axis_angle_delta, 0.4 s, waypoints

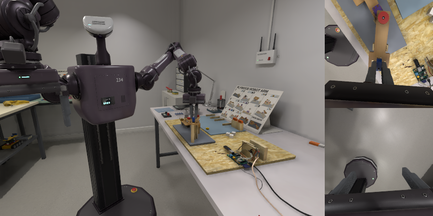R 425 -323 298, 0 0 -100, 0 -100 0, 110. L 357 333 166, 0 0 -100, 91 42 0, 11. Base. Camera 847 -339 410, -72 66 -23, 68 73 -3

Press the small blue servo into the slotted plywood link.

right position: 0.0 0.0 0.0
left position: 0.0 0.1 -0.4; gripper: 0.0
base: 0.0 0.0 0.0
